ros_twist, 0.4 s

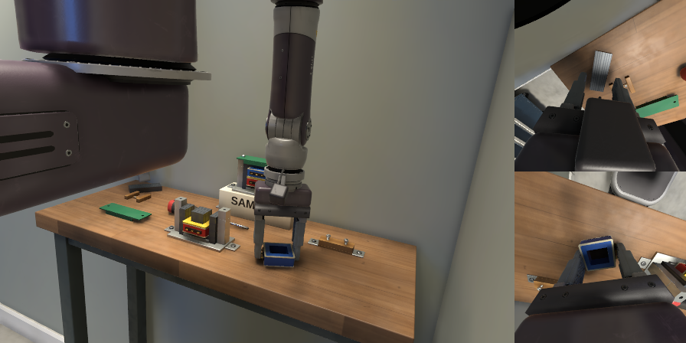R 394 -208 23, -4 -1 -100, -44 90 1, 58. L 547 248 50, 11 -6 -99, -61 -79 -2, 50. Base. Camera -141 -394 323, 88 39 -27, 42 -90 7

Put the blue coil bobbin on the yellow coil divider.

right_twist: {linear: {x: 0.002, y: 0.040, z: 0.130}, angular: {x: 0.02, y: -0.01, z: 0.52}}
right_gripper: {position: 0.052}
left_twist: {linear: {x: 0.000, y: 0.000, z: 0.000}, angular: {x: 0.00, y: 0.00, z: 0.00}}
left_gripper: {position: 0.050}
cmd_vel: {linear: {x: 0.000, y: 0.000}, angular: {z: 0.000}}
